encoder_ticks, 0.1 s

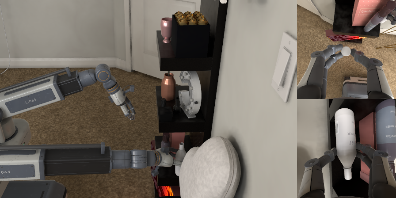R joints -9 84 201 50 -34 -149, 833 58 111, 71 54 -45, -61 79 -1, 41, tips 0 -30 145, 12 28 147, -12 28 147. L joints 10 105 63 3 -77 84, 624 256 197, 46 3 -89, 6 -100 0, 16, tips 0 17 145, 12 -16 146, -12 -15 147. Torso joints 186. Camera 677 -922 967, 2 86 -50, 100 -2 0
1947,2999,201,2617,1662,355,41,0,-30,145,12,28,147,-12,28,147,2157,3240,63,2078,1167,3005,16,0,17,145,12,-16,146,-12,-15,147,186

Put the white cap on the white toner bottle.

1972,2995,157,2643,1644,319,26,0,-3,136,12,8,141,-12,7,141,2097,3256,61,2054,1141,3053,1,0,9,142,12,-9,144,-12,-10,145,186
